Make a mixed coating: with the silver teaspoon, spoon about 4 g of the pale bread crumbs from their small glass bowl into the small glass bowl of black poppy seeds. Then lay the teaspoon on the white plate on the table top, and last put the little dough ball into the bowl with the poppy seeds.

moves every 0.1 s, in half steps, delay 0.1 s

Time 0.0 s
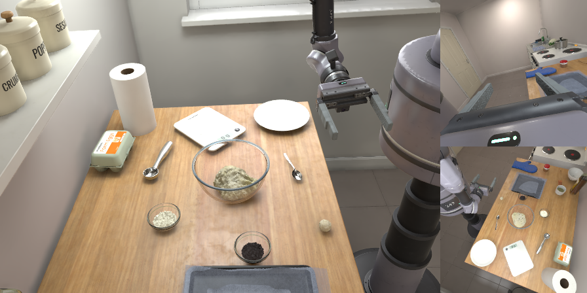C539 R571631421512517402401506489110e562540488

hold
R500504500
R500514500e500514500
R500526500e500526500
R500538500e500538500
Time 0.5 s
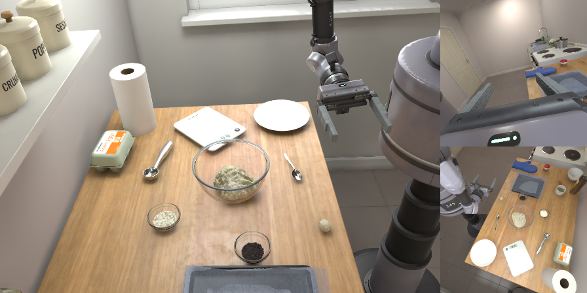C539 R571635421512517402401506489110e562543488

R500548500e498548501
R500550500e498550501
R500548500e498546501
R500544500e500542500
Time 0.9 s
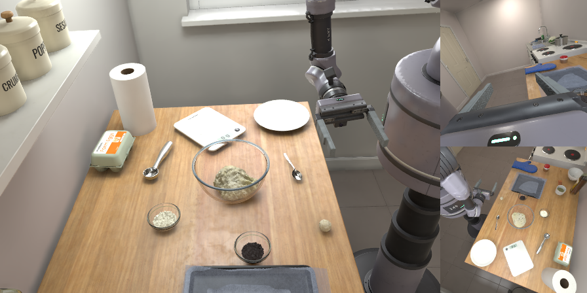C539 R571645421512517402401506489110e562554488

R500540500e502540499
R500542500e500542500
R500542500e500542500
R500542500e500542500
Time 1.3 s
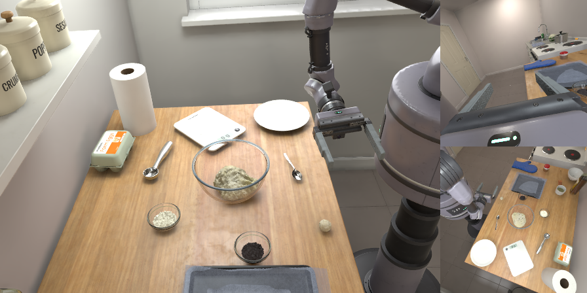C539 R571655421512517402401506489110e562563488

R500540500e500540500
R500538500e500538500
R500538500e500538500
R500538500e502536499
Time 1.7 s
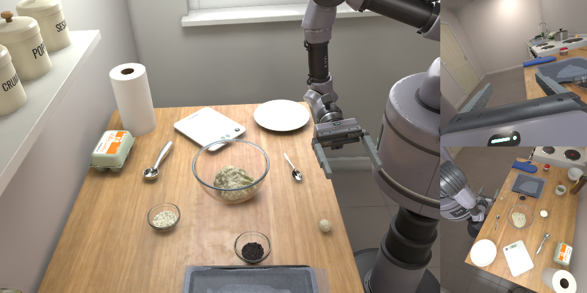C539 R571663421512517402401506489110e562572488

R500532500e504532499
R500522500e506522498
hold
hold
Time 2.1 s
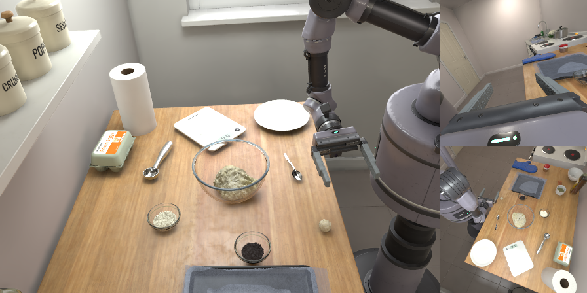C539 R571668421512517402401506489110e563577488

hold
hold
hold
R494508515503498500490
R482516533507498502466
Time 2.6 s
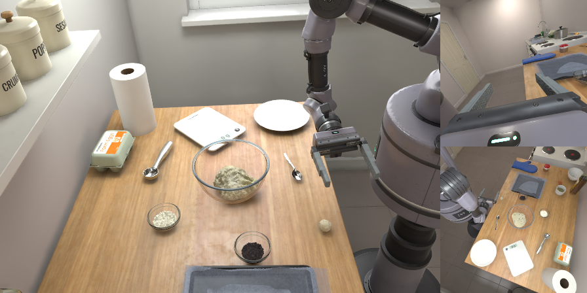C539 R571668421512517402401506489110e563577489

R472524556512496503500
R462532576516496505460
R457538587519494506466
R455540591522494506463
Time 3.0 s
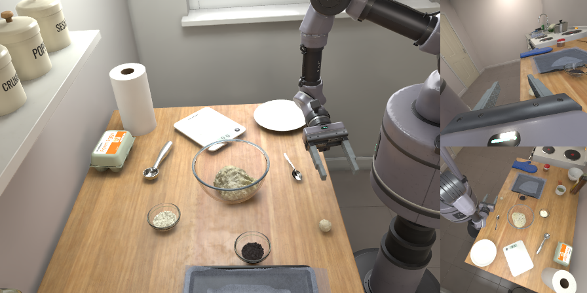C539 R564674435514527405401504487055e565577496

R452540590522494506500
R453540592522494506500
R452540593522494506500
R452540593520494507500
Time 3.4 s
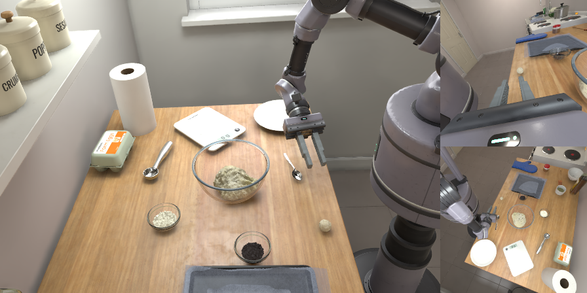C539 R552684458517543412402502482028e567581503

R454540589520494507500
R457536584519496506500
R466528565516496505500
R478520544512498503500
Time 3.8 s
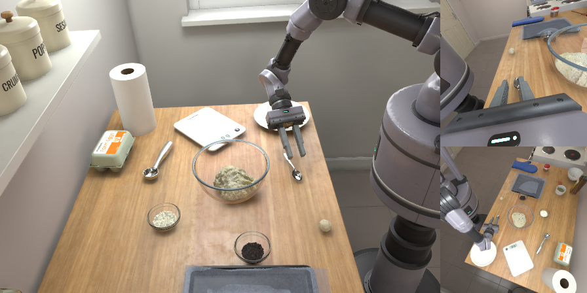C539 R544690474518554418402500478028e568587508

R488510521
R498504507503500500500
hold
hold
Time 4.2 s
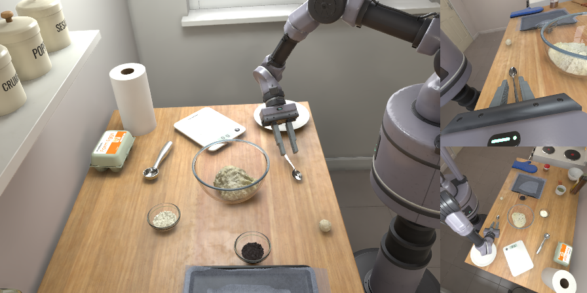C539 R542692478518557420403500478028e568588508

hold
R500504497
R500508497
R500510497
R503510498500502500500
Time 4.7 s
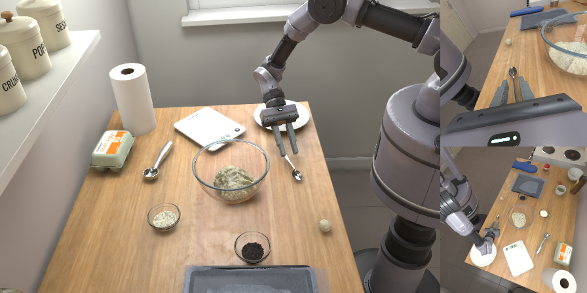C539 R542694477518557420403500478028e567589508

R503512498
R502512499
R500510497
R502510496
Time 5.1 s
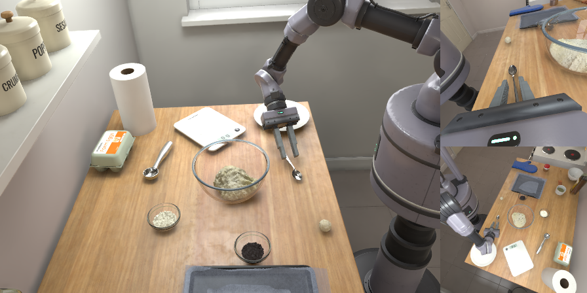C539 R542696477518557420402500479028e567590508

R502510496500502500500
R502512499
R500512500
R500510500
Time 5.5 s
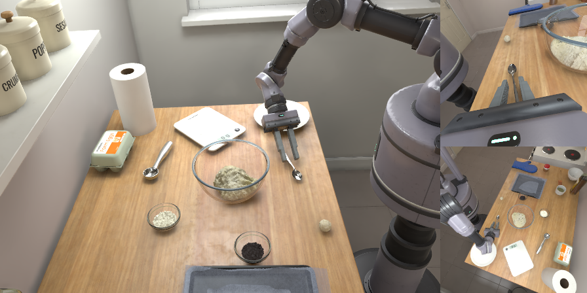C539 R543699476517557420402500479028e567592509

R500510500
R500512500
R500512500
R500512500
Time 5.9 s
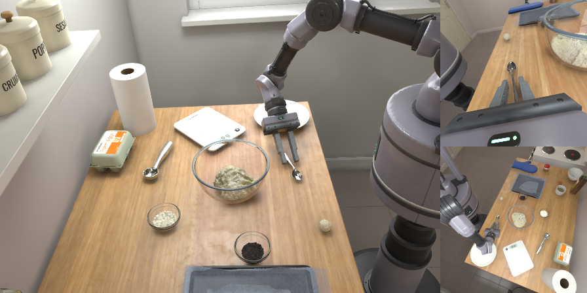C539 R542700476517557420402500479028e567594509

R500500500
hold
hold
hold
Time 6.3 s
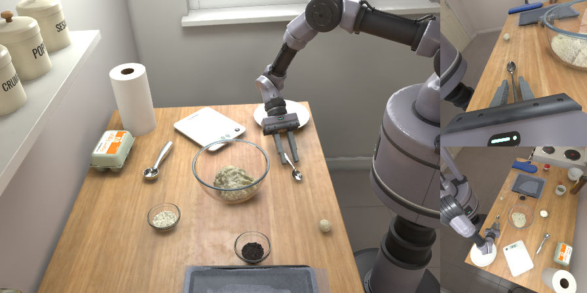C539 R542700476517557420402500479028e567594509

hold
hold
R500500500500500500472
hold
hold
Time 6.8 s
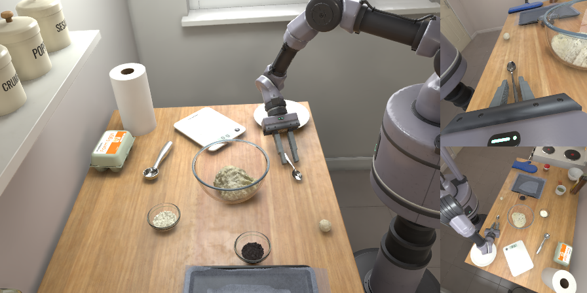C539 R542700476517557420402500479027e567594509

hold
hold
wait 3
R500482500501498502500
R498462497502496506500
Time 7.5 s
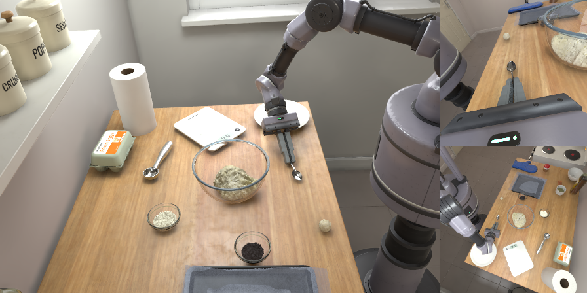C539 R542699476517558420402500479006e567592508

R492442493504490512500
R487430490506482518500
R483432487507476522500
R484440485505474524500
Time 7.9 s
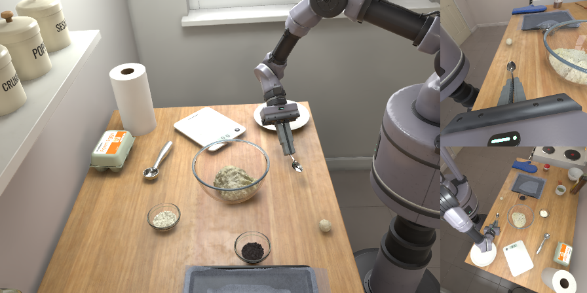C539 R540687475518563424405490470006e569577503

R481448484505474524500
R479454485505474524500
R481460484505474524500
R481464484505474524500
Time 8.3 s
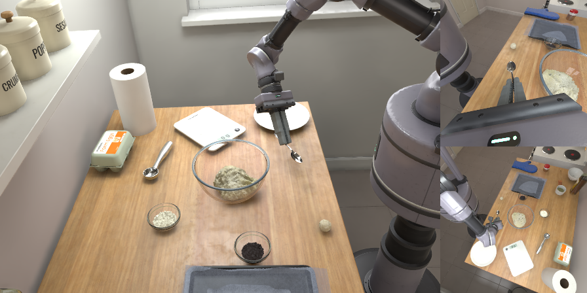C539 R536676471520570431416475451006e570567495

R481466484505472524500
R478466484505472524500
R478468484505472524500
R480470483505472524500
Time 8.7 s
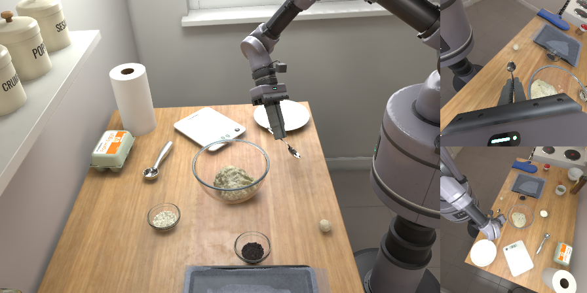C539 R532668468520576438434464434006e572560488

R478472484504472522500
R478472484504472522500
R478474484504472522500
R477476482505470524500
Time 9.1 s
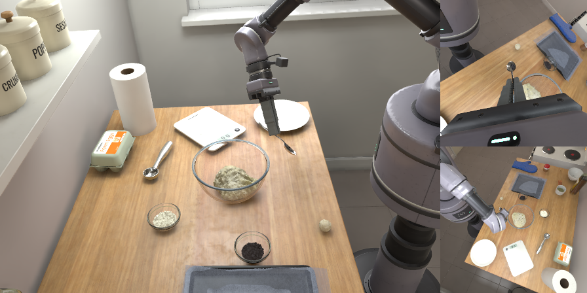C539 R527661464519582446460456419006e574556483

R477478482505470521500
R477478482505472521500
R477478482504470522500
R477478482504470522500
